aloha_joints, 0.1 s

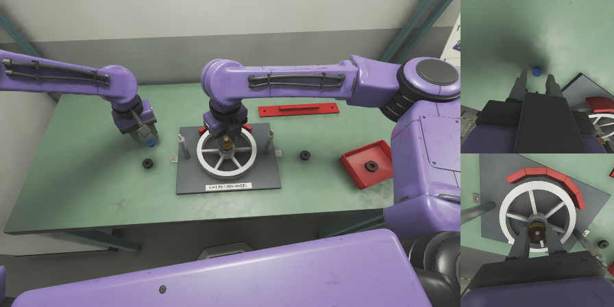R joints 92 31 86 109 -56 -105 -93, 431 -50 93, 0 0 -100, 40 -92 0, 34. L joints 131 16 23 99 -28 -52 67, 514 182 44, 0 0 -100, 29 -96 0, 40. Torso joints 717. Base. Head -9 61. Camera 115 -10 595, 48 -8 -87, -16 -99 0
[2.284, 0.278, 0.402, 1.725, -0.482, -0.900, 1.167, 0.43, 1.609, 0.543, 1.499, 1.907, -0.983, -1.826, -1.619, 0.36, 0.717, 0.000, 0.000, 0.000, -0.158, 1.065]

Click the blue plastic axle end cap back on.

[2.285, 0.279, 0.402, 1.725, -0.480, -0.904, 1.166, 0.43, 1.711, 0.531, 1.396, 1.908, -0.963, -1.723, -1.003, 0.00, 0.716, 0.000, 0.000, 0.000, -0.158, 1.064]
